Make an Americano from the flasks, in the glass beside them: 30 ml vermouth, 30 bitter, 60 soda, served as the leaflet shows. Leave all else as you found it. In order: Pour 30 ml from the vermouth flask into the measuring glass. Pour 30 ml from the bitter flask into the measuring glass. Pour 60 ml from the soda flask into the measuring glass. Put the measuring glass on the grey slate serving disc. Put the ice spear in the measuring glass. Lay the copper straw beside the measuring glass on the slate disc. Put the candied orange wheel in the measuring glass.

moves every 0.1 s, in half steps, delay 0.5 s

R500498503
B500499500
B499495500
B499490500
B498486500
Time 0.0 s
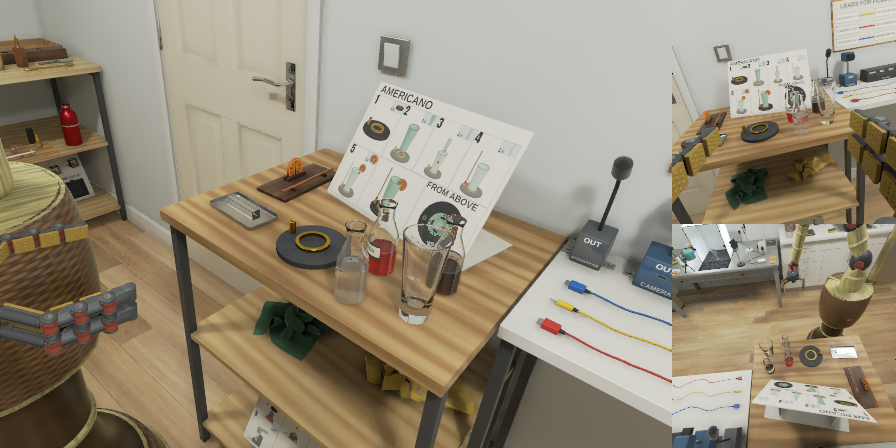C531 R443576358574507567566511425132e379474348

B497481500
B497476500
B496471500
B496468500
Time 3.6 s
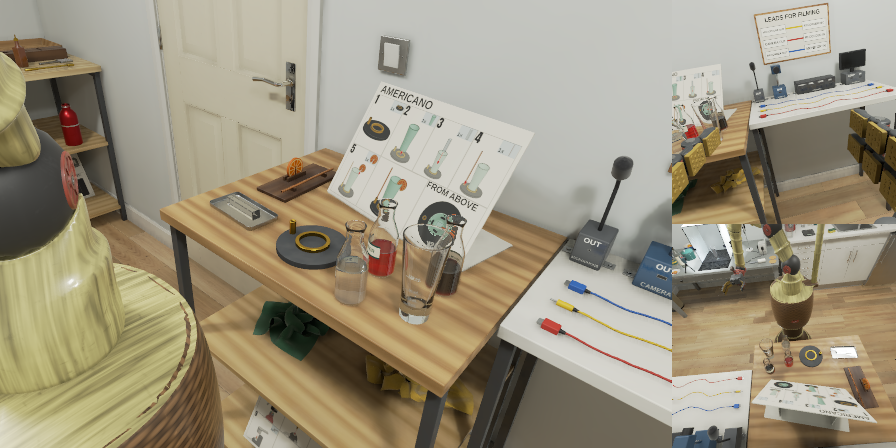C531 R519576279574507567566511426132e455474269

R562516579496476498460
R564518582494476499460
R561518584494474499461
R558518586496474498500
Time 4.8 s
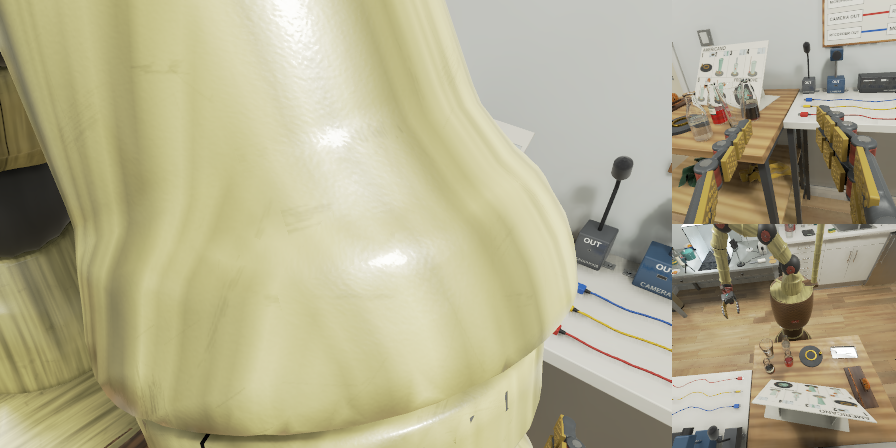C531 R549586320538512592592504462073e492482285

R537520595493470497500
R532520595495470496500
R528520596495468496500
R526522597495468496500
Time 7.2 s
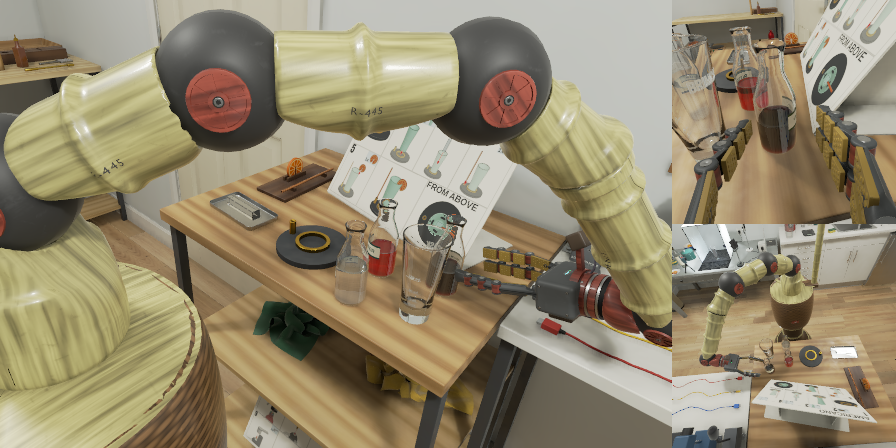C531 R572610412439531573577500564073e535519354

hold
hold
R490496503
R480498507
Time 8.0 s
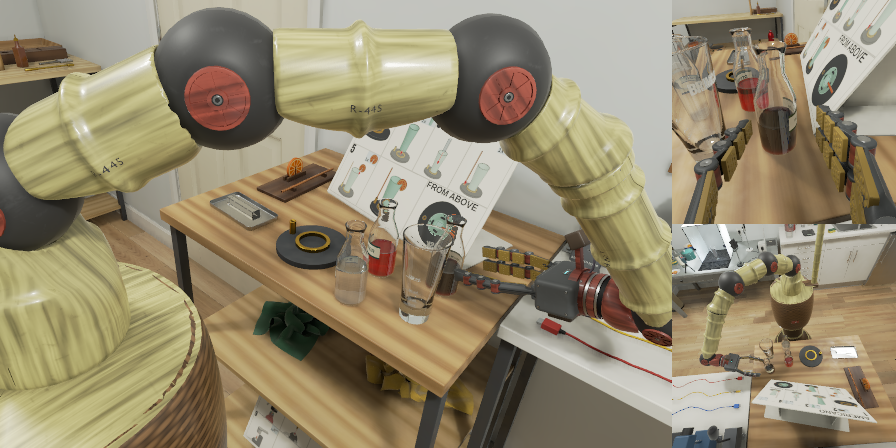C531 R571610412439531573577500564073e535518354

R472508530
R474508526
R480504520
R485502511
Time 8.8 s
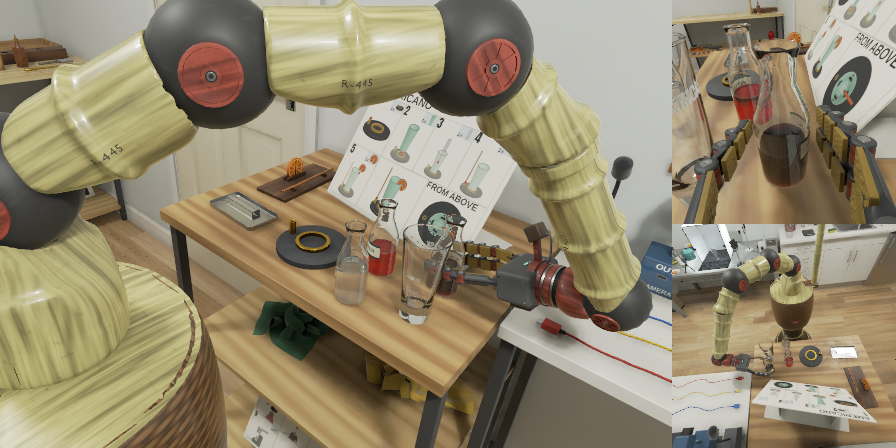C531 R560613423439531573577500564073e532514361

R497496500500500500460
R497496500500500500460
R497496500500500500460
hold
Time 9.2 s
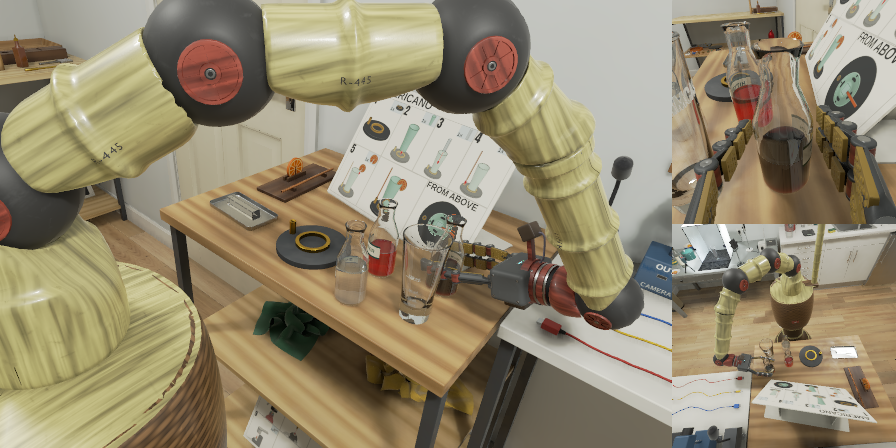C531 R560613423439531573577500564073e532514361

hold
R497496500500500500460
R497496500500500500460
R497496500502500499460
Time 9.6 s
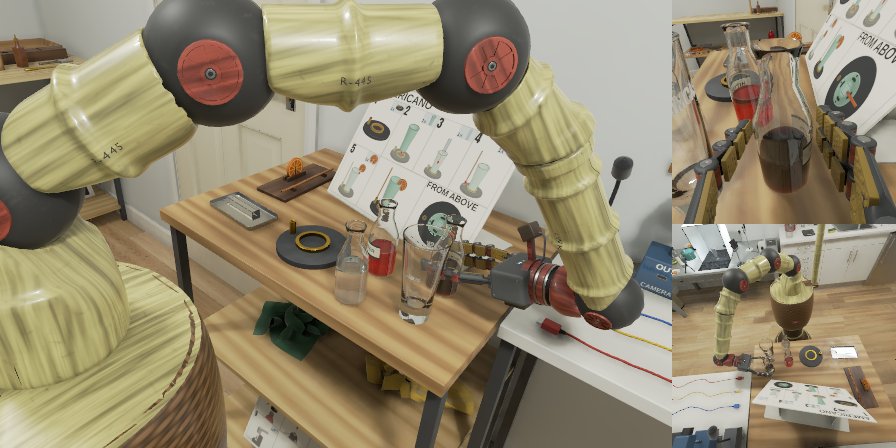C531 R560613423439531573577500564071e532514361

R497496500502500499490
R497496500500500500490
R497496500500500500490
hold
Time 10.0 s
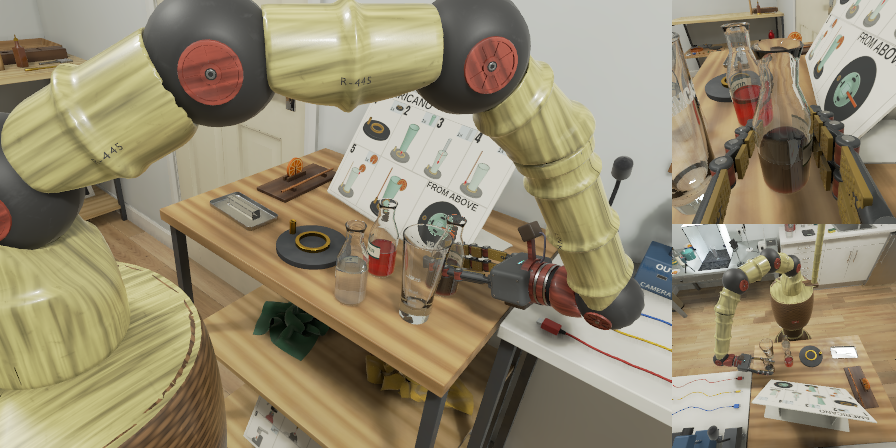C531 R560613423439531573577500564054e532514361

hold
hold
hold
R497490500
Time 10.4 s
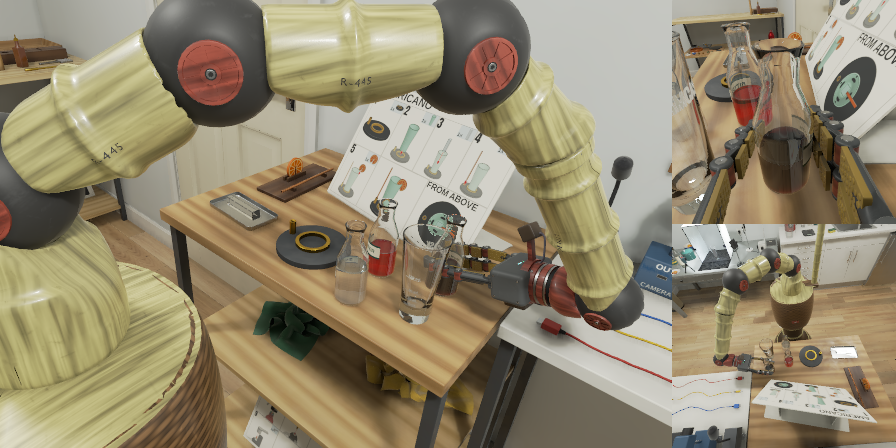C531 R560613423439531573577500564054e532514361

R497482500
R498466501
R499456498
R505448489503502493500
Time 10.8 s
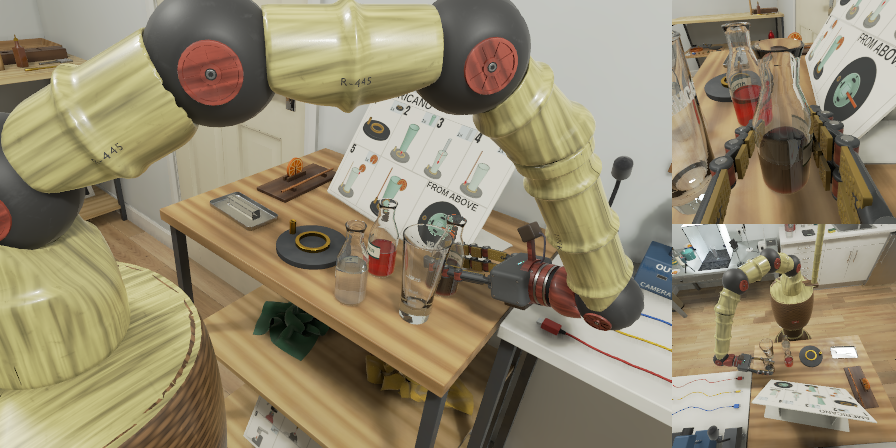C531 R560613423439531573577500564054e532514361

R514446478508506484500
R526450464514508475500
R533460456518510470500
R536464451519512469500
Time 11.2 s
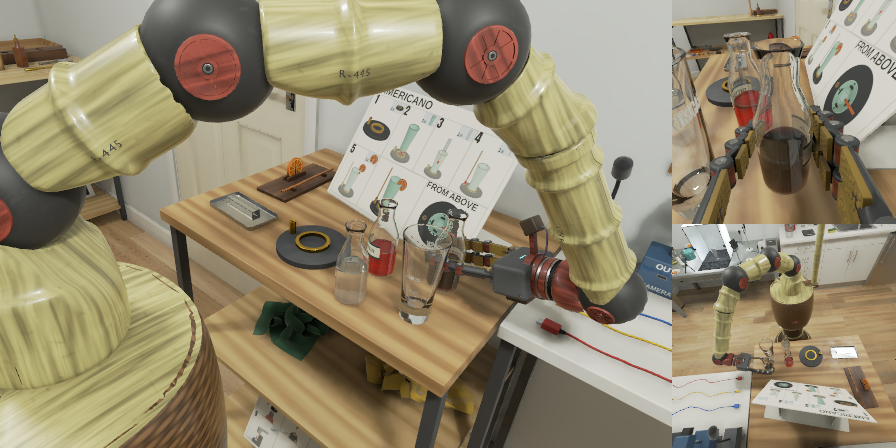C531 R560607423439531573577500564054e531510361

R535466453518512467500
R533464456518512467500
R529468462516510471500
R520476470512508479500
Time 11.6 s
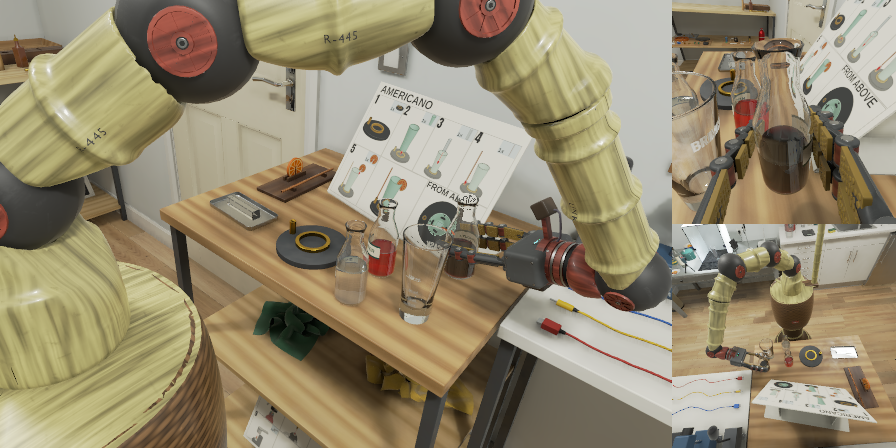C531 R566598415451533581579478557054e528500354

R511482482508504487500
R504490492503502493500
hold
hold
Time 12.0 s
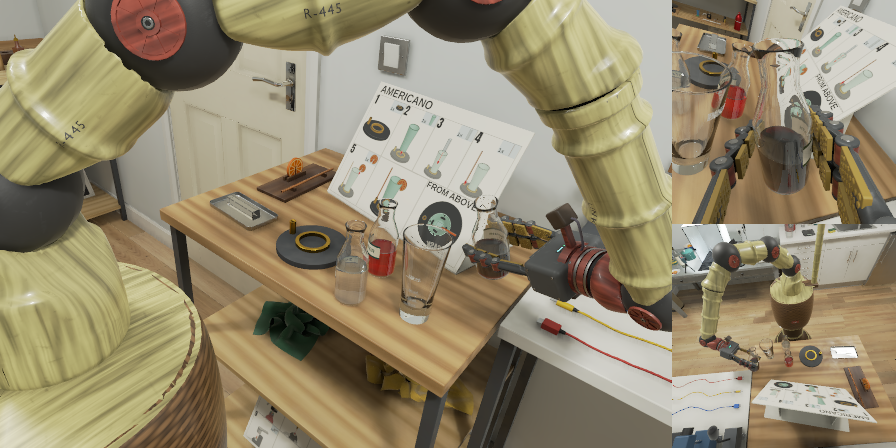C531 R573593407464532588577457547054e525495345

hold
R491500509503498493500
R489506518505496486500
R483504527509494479500
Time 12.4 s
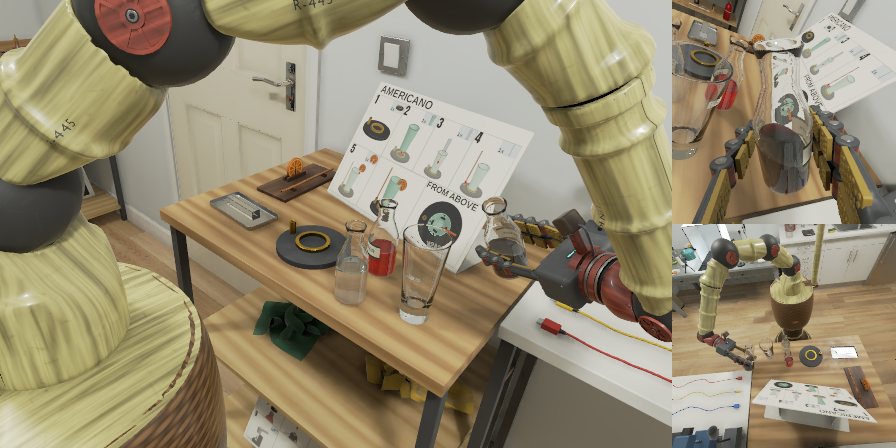C531 R575591405468531589575450544054e524494343

R480500530510492473500
R477496529510490470500
R477494526510488470500
R479492522510488470500
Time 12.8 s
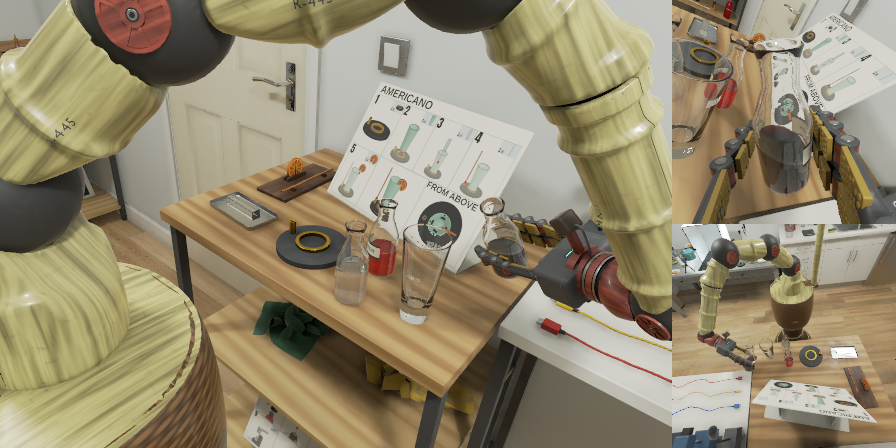C531 R574592406468531589572446545054e524494344

R478492521512490469500
R480490520511490467500
R481488519512490469500
R489482515510490470500
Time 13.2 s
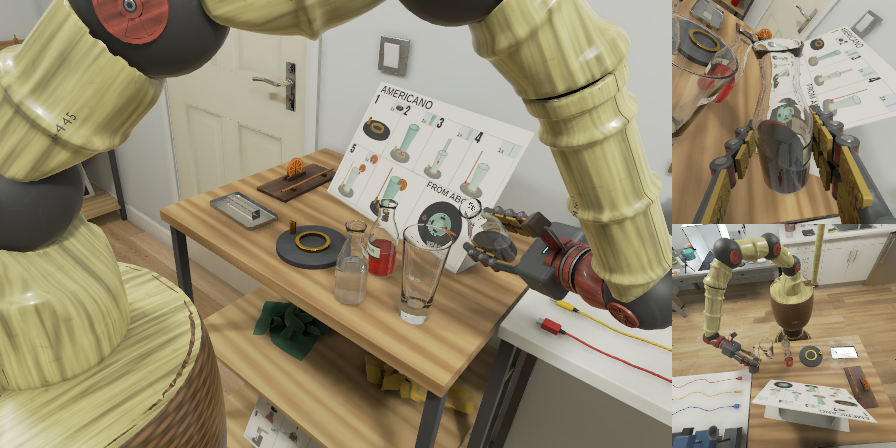C531 R570592413468531589556430544054e522492348

R492482513510490470500
R494478509511488467500
R493480507510488470500
R494482505508492474500
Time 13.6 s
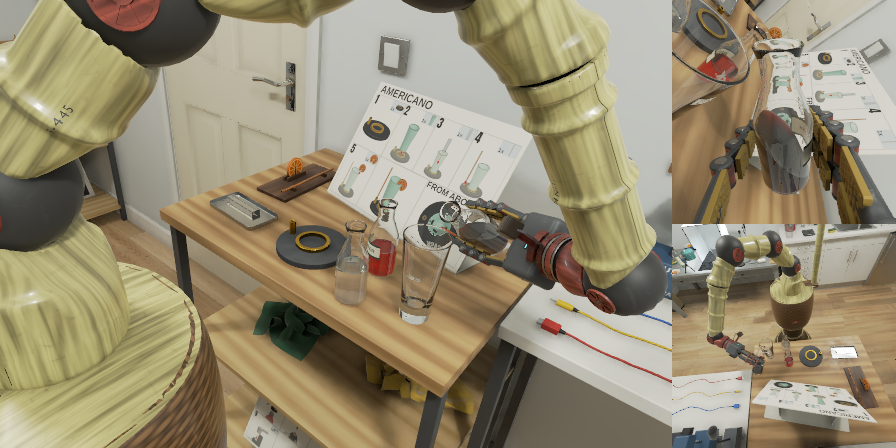C531 R566591418468531590532414541054e520490350

R492484503508494480500
R492482503508494480500
R492482503508492480500
R492480503508492480500
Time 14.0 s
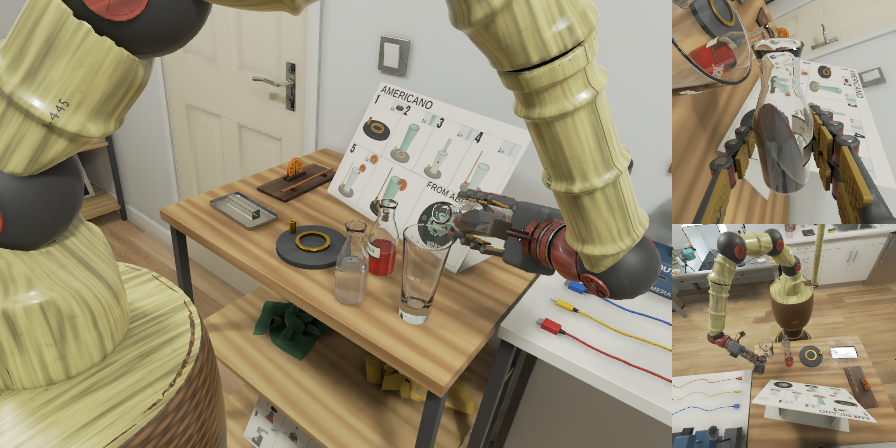C531 R565588420468531589511407536054e518488352

R494480502508492480500
R494482502507494483500
R494486502503496488500
hold
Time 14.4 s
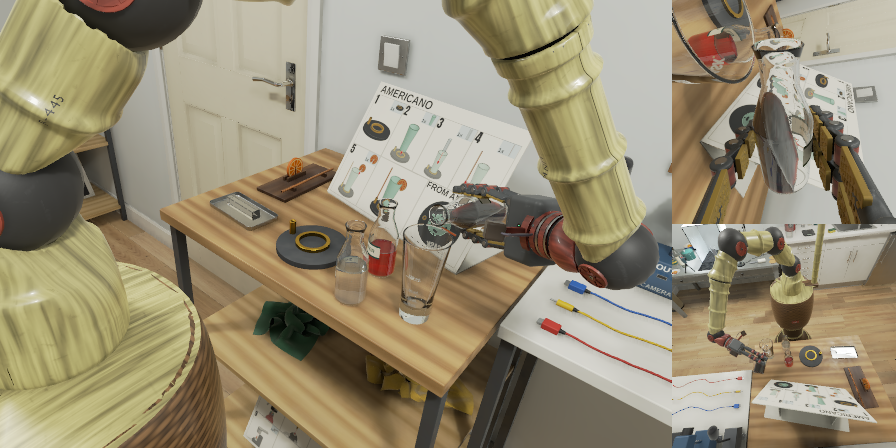C531 R564585421468531589493405530054e516486352

R497494500502500499500
R497496500502500499500
hold
hold
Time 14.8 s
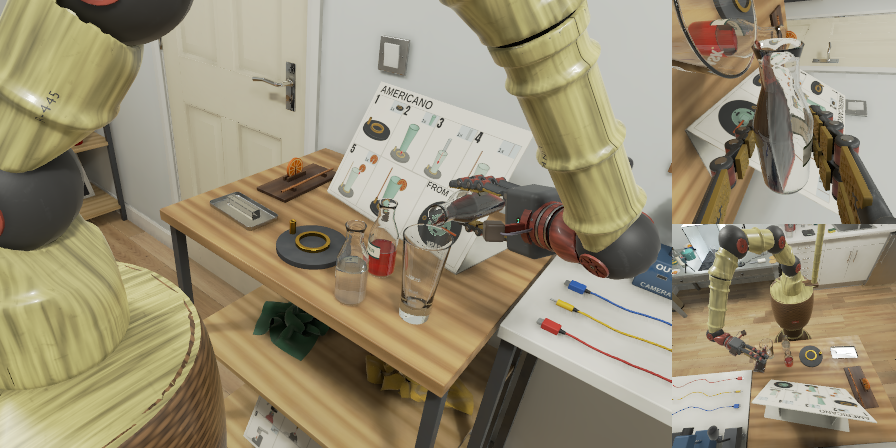C531 R564583421468531589482405527054e515484352

hold
hold
hold
hold
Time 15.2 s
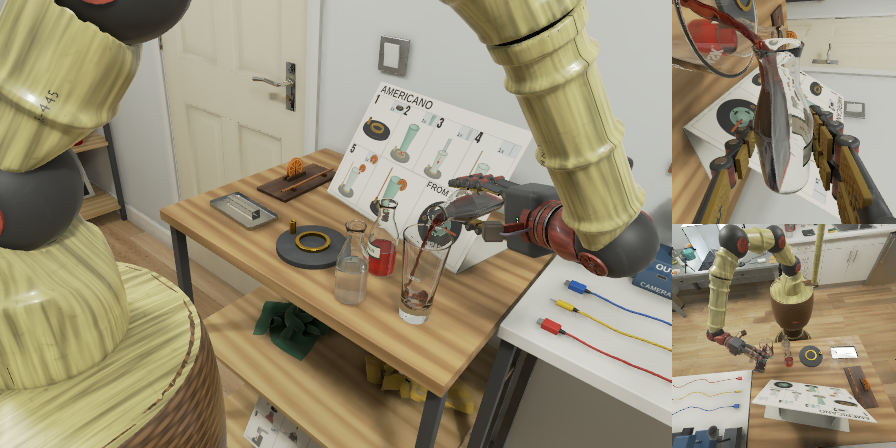C531 R564583421468531590481405526054e515484352

hold
hold
hold
hold
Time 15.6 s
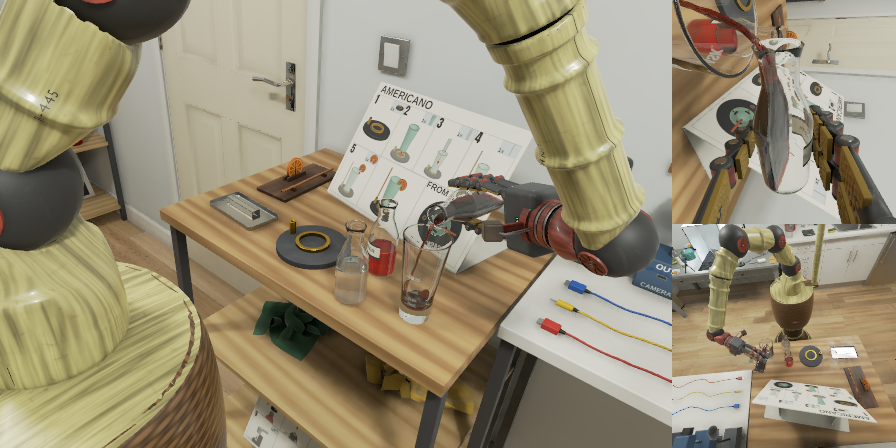C531 R564583421468531590481405526053e515484352

R496496498500500503500
R499504496495504511500
R504512495492508520500
R504516495490510527500
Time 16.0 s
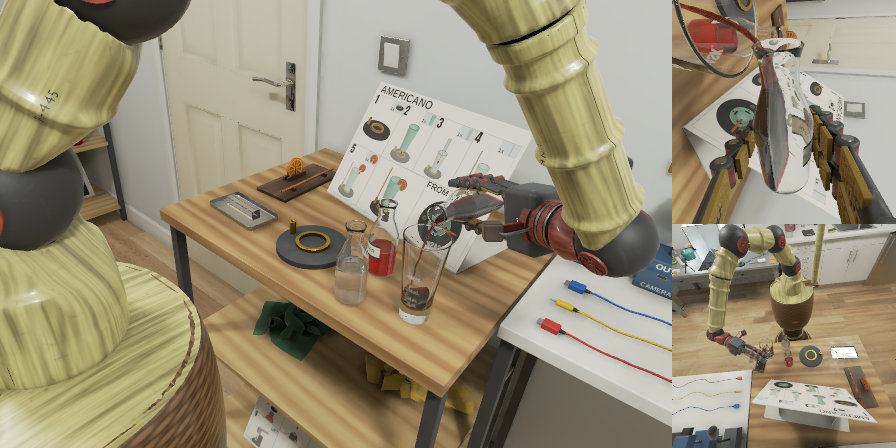C531 R564583421468531590481405526053e515484352

R504518495490510530500
R503516493488512531500
R503514493489512533500
R501512492490512530500
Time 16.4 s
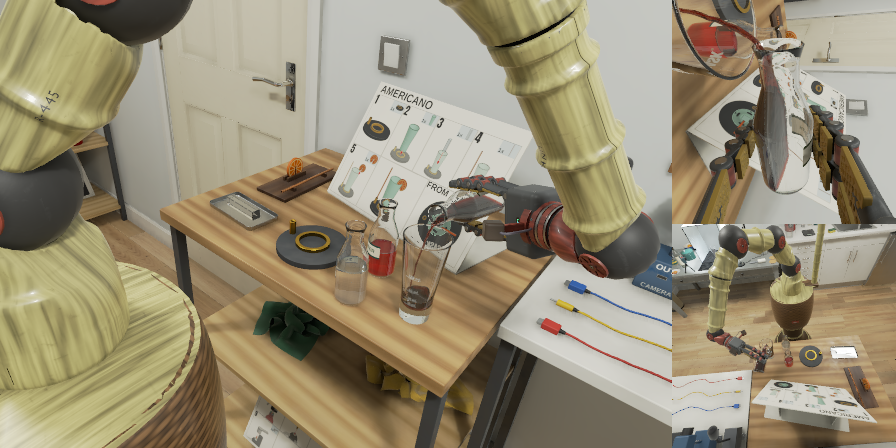C531 R564584421468531589490405529053e516485352

R500512490490510530500
R502510486488510531500
R506506481489510533500
R512502479488512531500
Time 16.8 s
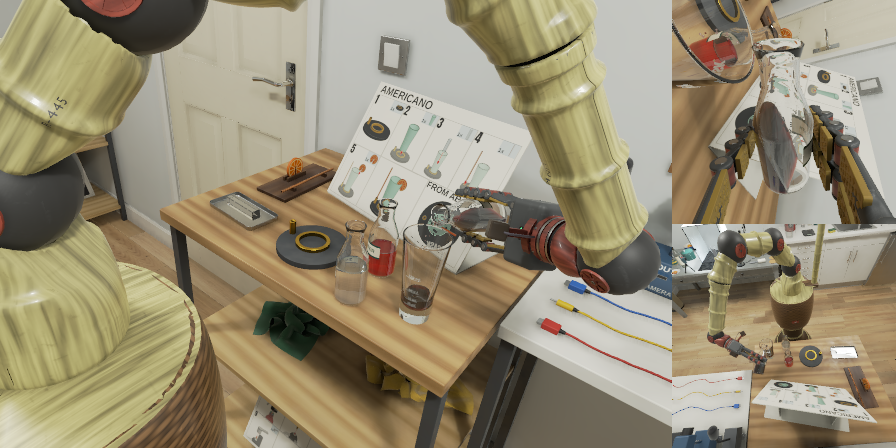C531 R566589419468531590518409538053e518488351

R516502478490512530500
R517498475490510530500
R517498473489510533500
R518496470488512531500
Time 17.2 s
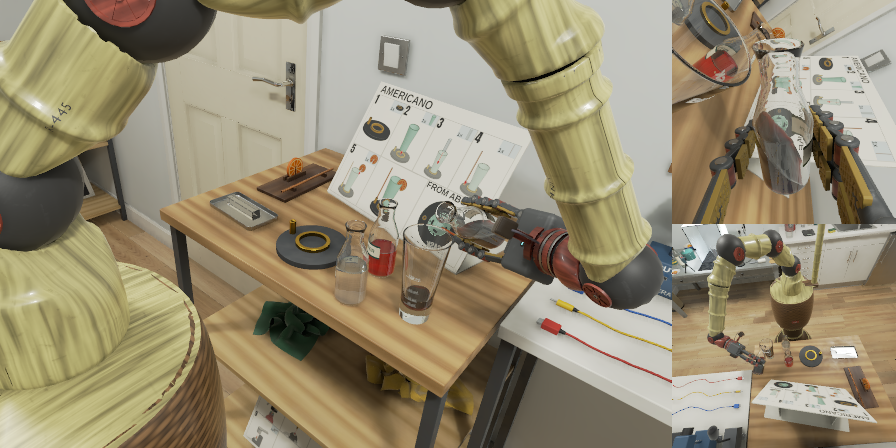C531 R567592416468531589541419543053e521491350

R515496469490512530500
R512494472492510526500
R508494477494506519500
R505492486495504511500
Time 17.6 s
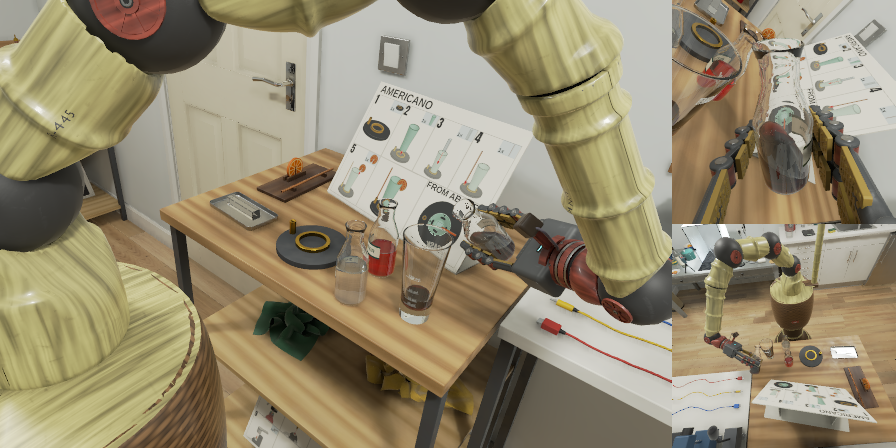C531 R571593411468531589562435545053e523493347

hold
hold
R496496501
hold
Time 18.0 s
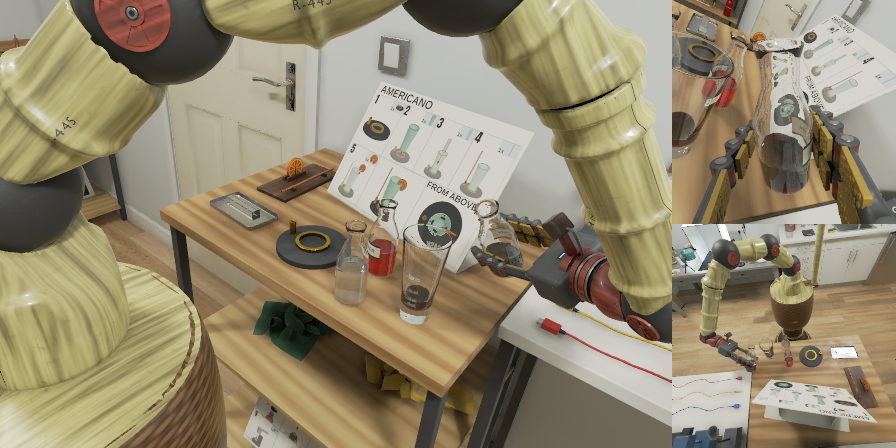C531 R574592405468531590574450544053e524494344

hold
hold
hold
hold
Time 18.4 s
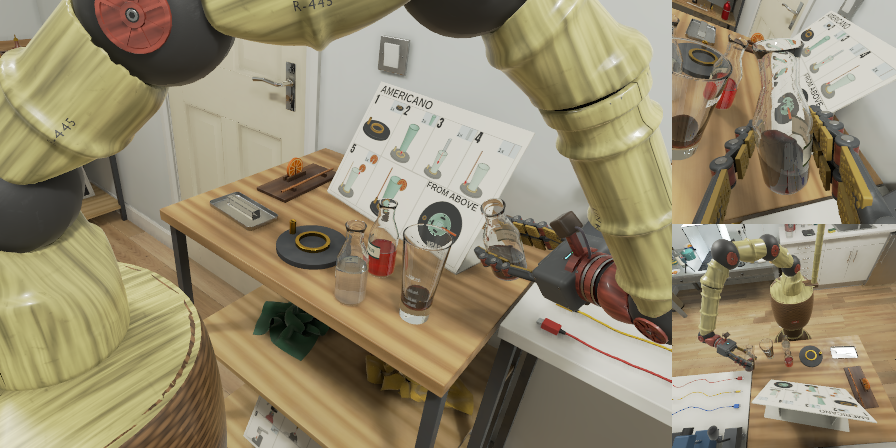C531 R575592405468531590575451544053e524494343

hold
hold
R493496507503496493500
R488498514505494484500
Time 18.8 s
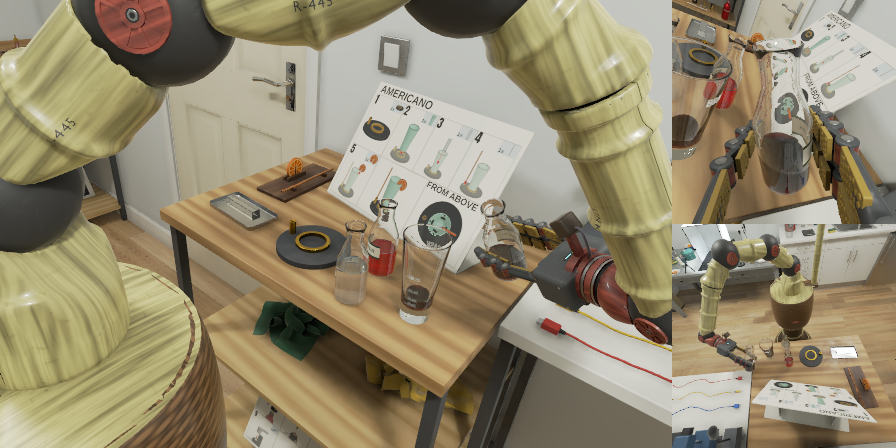C531 R575592405468531590575450544053e524494343

R483498525508492477500
R480496530510490470500
R476494532511490467500
R474494529511490467500
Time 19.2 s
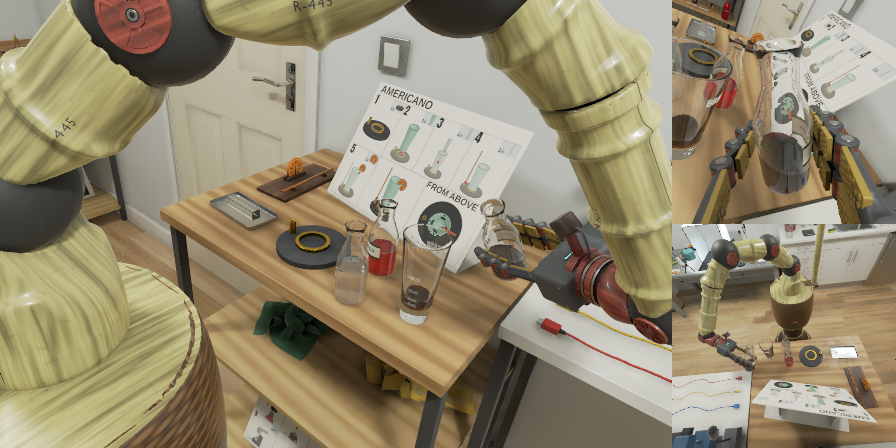C531 R574592406468531590574449544053e524494344

R476492525513488466500
R478490521513488466500
R481488521511488467500
R484484519511488467500
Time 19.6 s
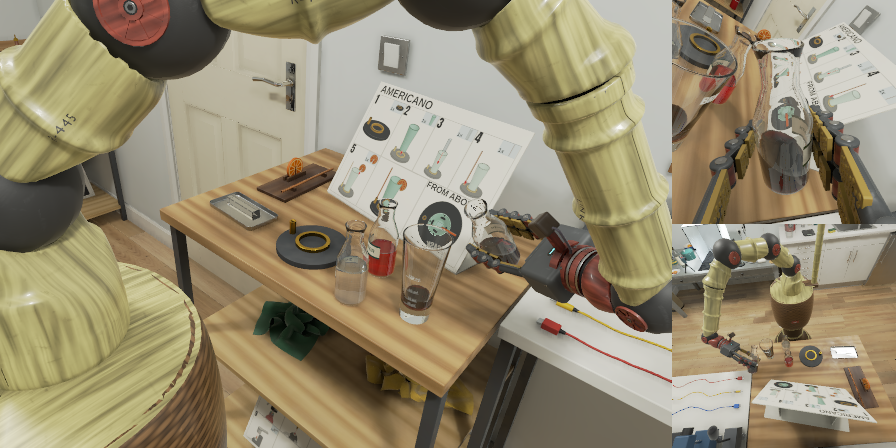C531 R571593412468531589559432545053e523493347

R491480514513488466500
R493478510514488468500
R493478507512488469500
R492478506511490467500
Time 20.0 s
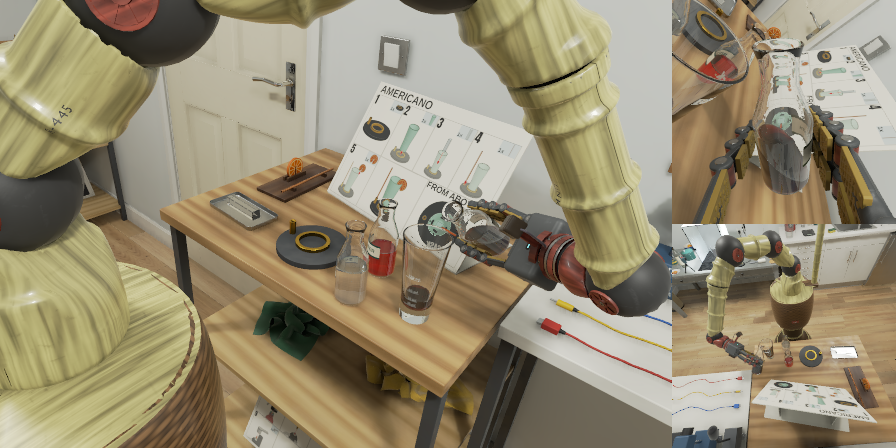C531 R567592417468531590537417542053e520490350

R494478505509492471500
R492482503508492477500
R492484503507492483500
R492482503507494483500
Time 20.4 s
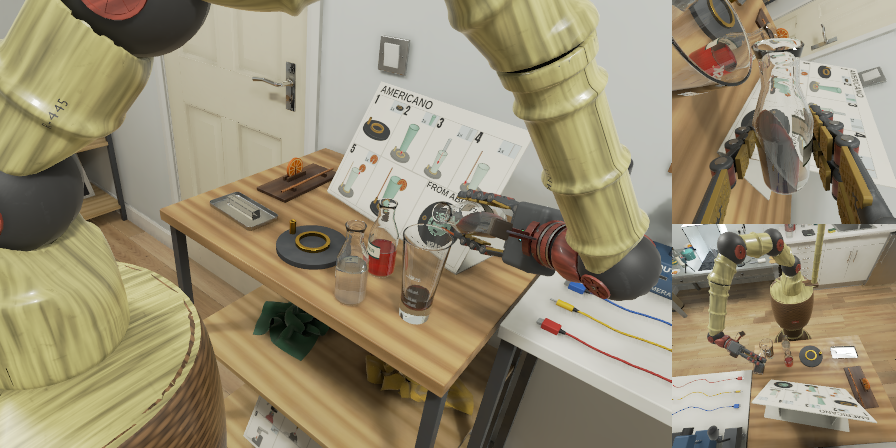C531 R565588419467531589512408536053e518488352

R494480502507494483500
R491482501505494484500
R494488502505496489500
hold
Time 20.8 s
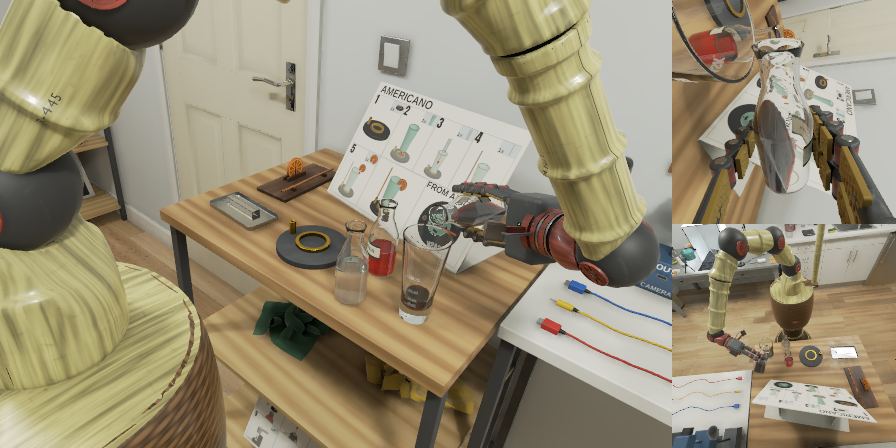C531 R564585421468531589492405530053e516486352

hold
R499496498498502501500
R500504497495504511500
R501510494492506520500
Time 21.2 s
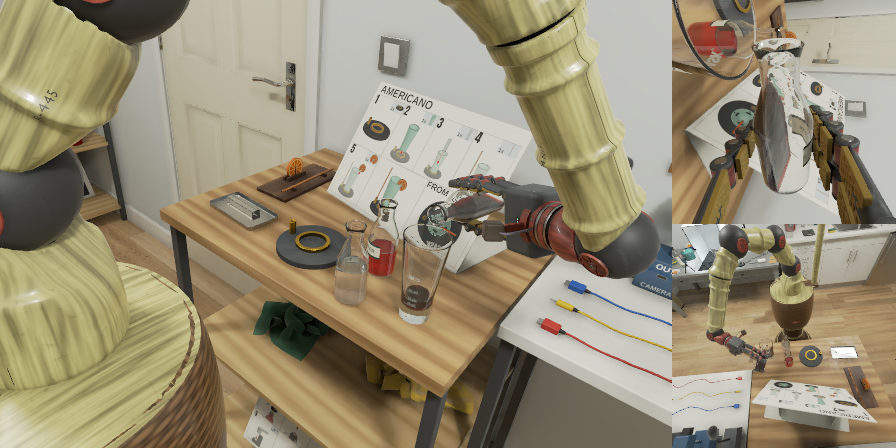C531 R563582421468531589482405526053e515484352

R503516493490510527500
R505518494490512530500
R503518493489512533500
R503514493489510533500
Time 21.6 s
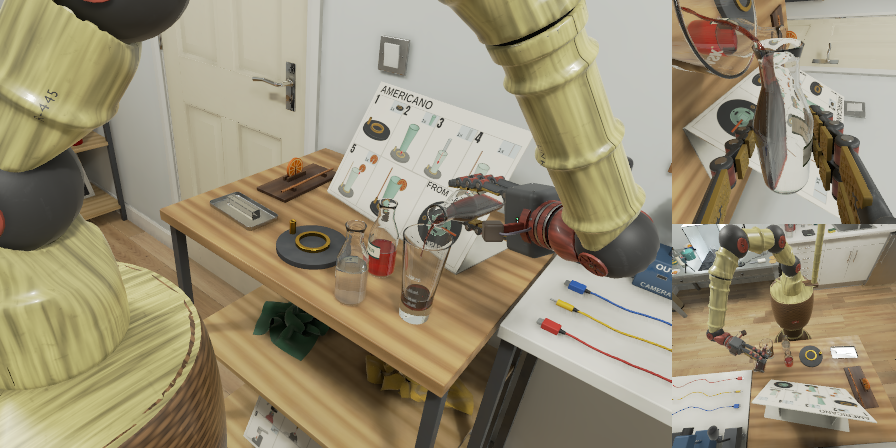C531 R564583421468531589485405528053e515484352

R501512492488510531500
R500512490488512531500
R502510486488512531500
R506508481490512530500
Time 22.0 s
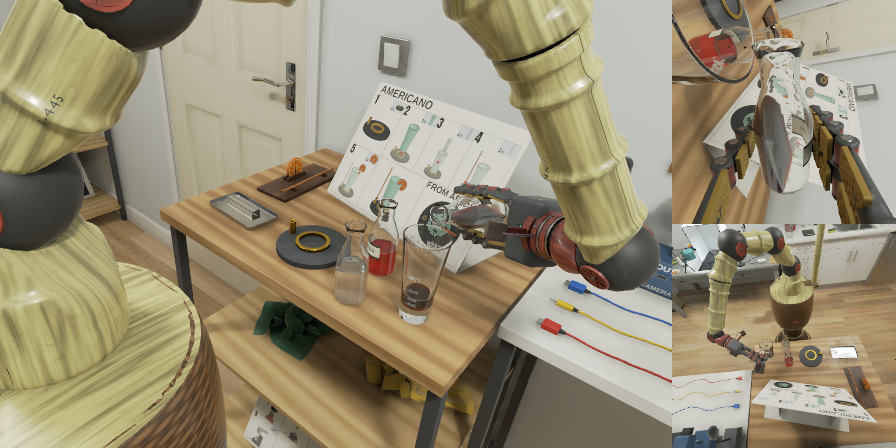C531 R565588419468531590512407536053e518488352

R512502479490510530500
R516502478490510530500
R518500477488510531500
R516498474488512531500
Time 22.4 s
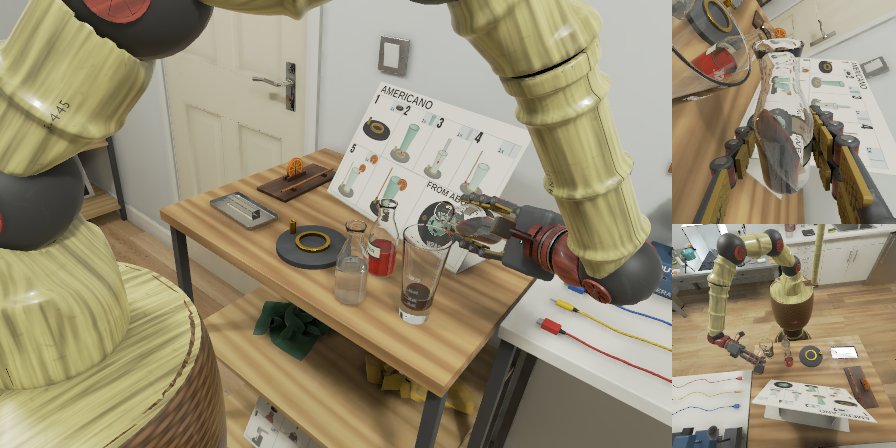C531 R566591417468531590535416542053e520490350

R515496469490512530500
R516492468490510530500
R513492471492508526500
R509494479492508520500
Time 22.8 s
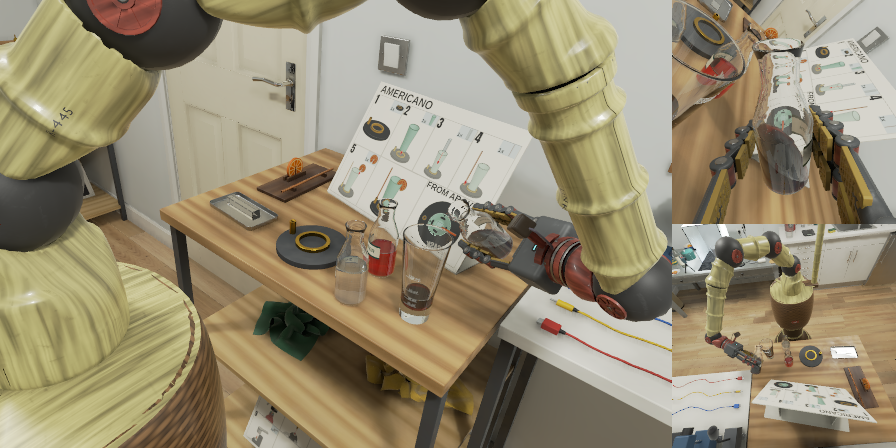C531 R570593412468531589557431545053e522493348

R503496488
R499494496
R497496500500500500500
hold
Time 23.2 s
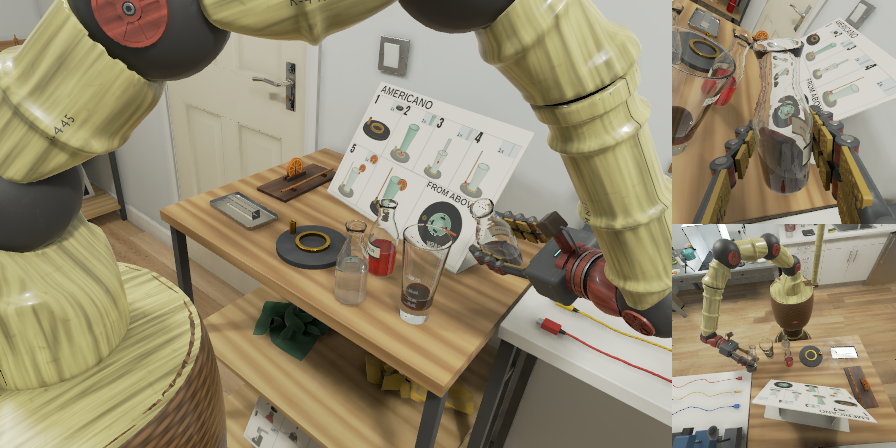C531 R574592406468531589573447544053e524494344

hold
R497494500
hold
hold
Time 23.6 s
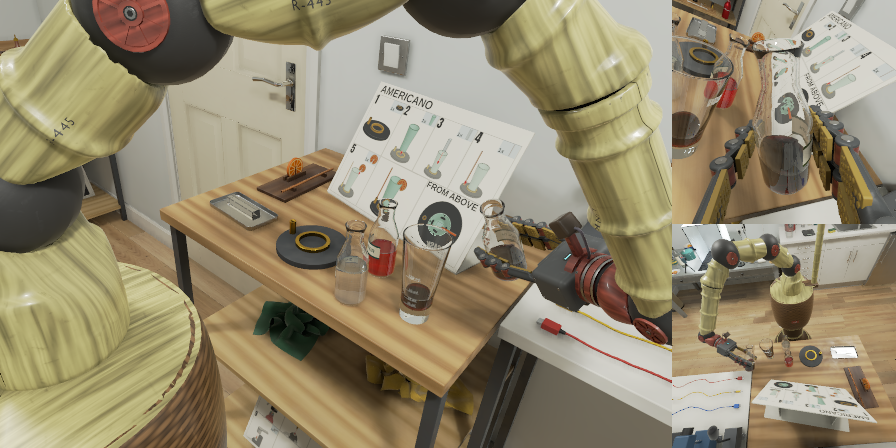C531 R574592405468531590575450544053e524494343

hold
hold
R492500506496498505500
R483506515494496512500
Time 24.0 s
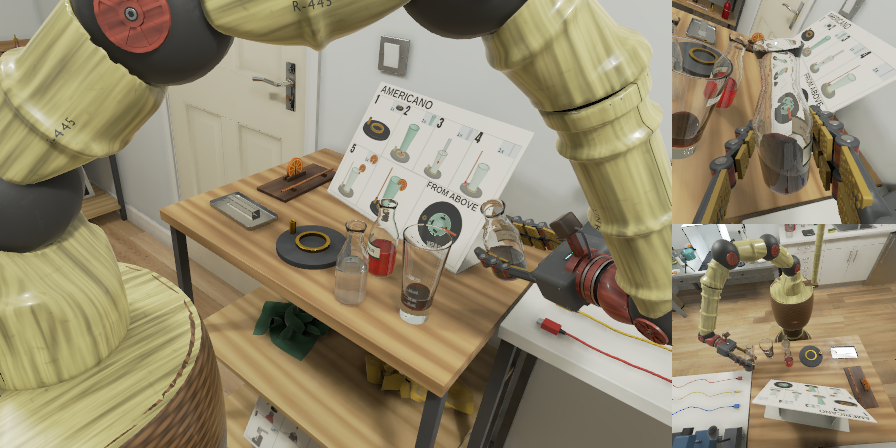C531 R575592405468531590575450544053e524494343

R472514530488492521500
R463522541484488529500
R455528550480486534500
R453530551478486538500
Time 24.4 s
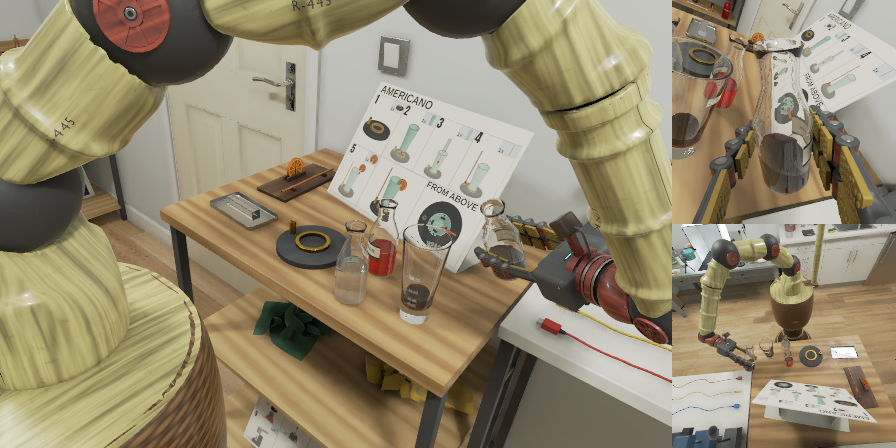C531 R574592405467531589575452545053e524494344

R455530550478486538500
R457534546481488536500
R472542530488492521500
R488548511
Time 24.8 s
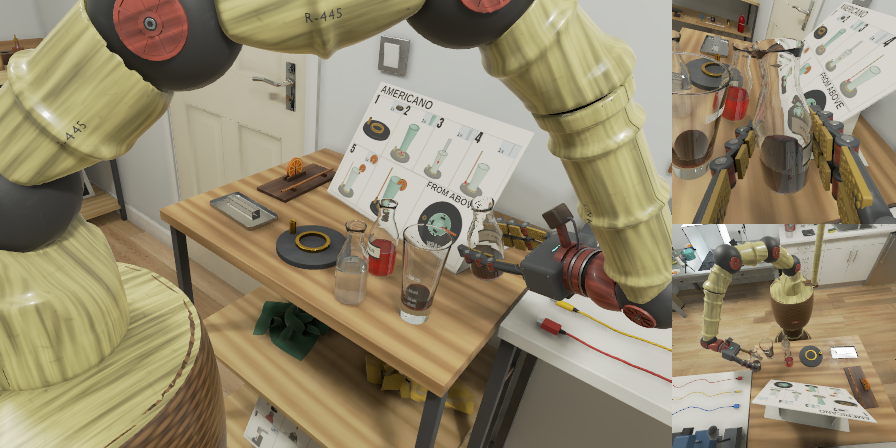C531 R567598414454533582579473555053e527499351

R496540498
R498526497
R497512500
R497504500500500500500
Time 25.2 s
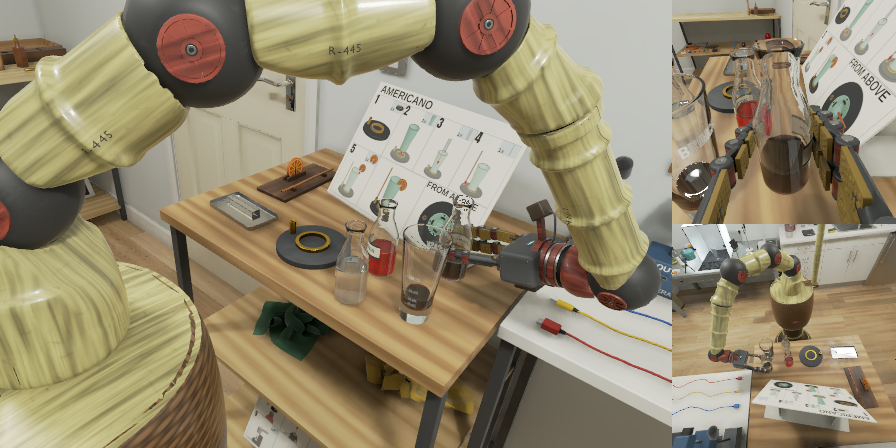C531 R560606423439531573577500564053e530508360

hold
hold
R497498500500500500518
hold
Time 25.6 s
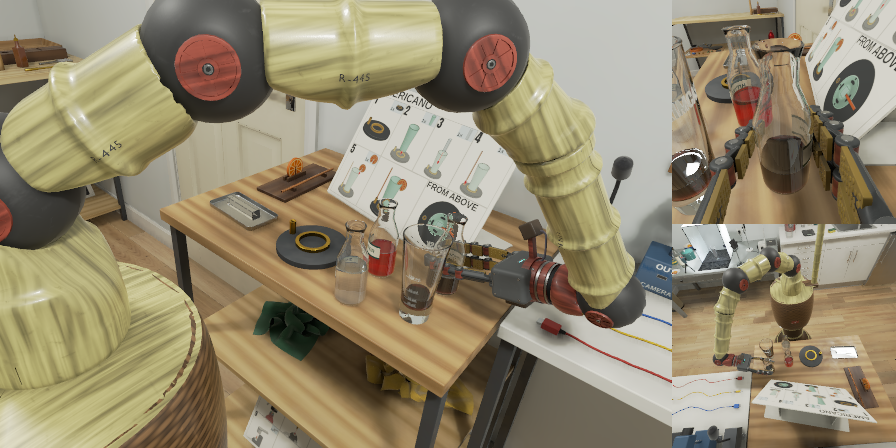C531 R560613423439531573577500564053e532514361

hold
hold
hold
hold
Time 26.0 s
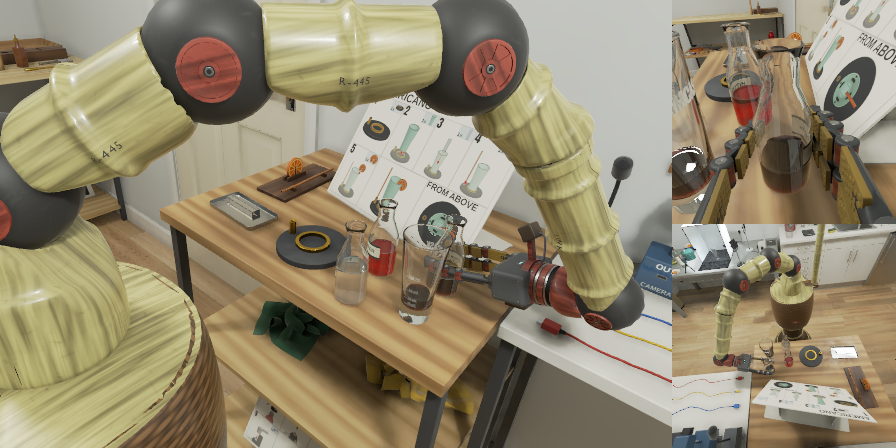C531 R560613423439531573577500564053e532514361

hold
hold
hold
hold
